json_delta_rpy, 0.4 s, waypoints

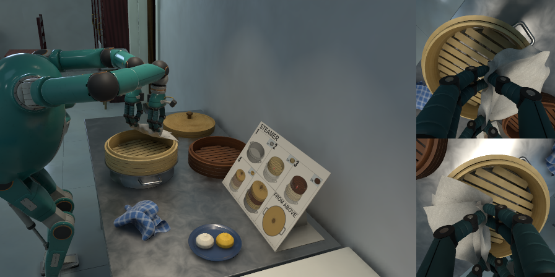R 483 -295 211, -6 -7 -100, -71 -70 9, 0, tips 0 -8 145, 12 4 147, -12 4 146. L 405 -216 209, -7 -7 -99, 71 70 -10, 0, tips 0 11 144, 12 -2 146, -12 -2 145. Base. Camera 188 -1546 764, 35 84 -42, 93 -36 6

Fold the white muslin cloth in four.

{"right": {"position": {"x": -30.4, "y": -31.6, "z": -37.7}, "rotation": {"roll": -2.3, "pitch": 2.1, "yaw": -0.5}, "thumb": {"thumb_x": 0.0, "thumb_y": 26.1, "thumb_z": -15.8}, "index": {"index_x": 0.0, "index_y": -21.9, "index_z": -12.2}, "middle": {"middle_x": 0.0, "middle_y": -20.0, "middle_z": -11.2}}, "left": {"position": {"x": -30.8, "y": -28.4, "z": -40.1}, "rotation": {"roll": -1.6, "pitch": 2.0, "yaw": 0.4}, "thumb": {"thumb_x": 0.0, "thumb_y": -23.3, "thumb_z": -12.9}, "index": {"index_x": 0.0, "index_y": 17.8, "index_z": -10.2}, "middle": {"middle_x": 0.0, "middle_y": 18.1, "middle_z": -10.3}}, "base": {"forward": 0.1, "left": -0.1, "turn_left": 0.0}}
